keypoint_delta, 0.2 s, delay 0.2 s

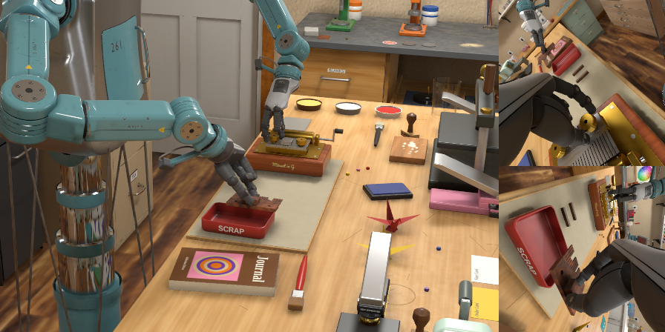R 17 648 1497, 54 82 -20, 27 6 96, 8, tips 16 30 124, 16 62 126, 7 45 63. L 74 662 1896, 0 100 0, 24 0 97, 7, tips 1 -32 125, 31 -62 125, 7 -45 69. Base. Camera 755, 1 36 93, 100 -2 0

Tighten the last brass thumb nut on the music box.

R500499500502501508498500492t501515496i502484495m500500500 L500500500502500505499500494t516503499i484497500m500500499 B500500500
